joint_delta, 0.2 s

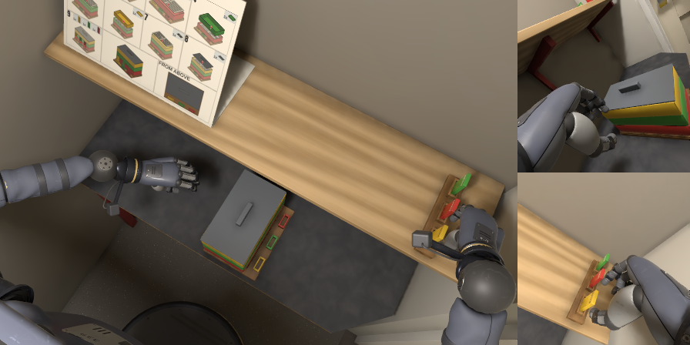R joints 39 55 -13 102 55 -82 20, 585 -389 1275, 10 7 -99, 99 -1 10, 27, tips 15 18 124, 15 76 125, 6 44 75, -9 40 66, -21 39 60. L joints 18 51 -53 91 118 -22 -80, 470 169 954, 22 -34 -91, -49 77 -41, 37, tips 15 -21 124, 21 -73 125, 4 -73 125, -13 -73 122, -28 -75 109. Torso joints 930. Base. Camera 226 -166 2115, 31 16 -94, 51 -86 3

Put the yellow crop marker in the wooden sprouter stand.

R503496497491495506494501t499500500m500500500r500500500l499500500 L499501501501501500499500t500500500i500500500m500500500r500500500l500500500 B500500500
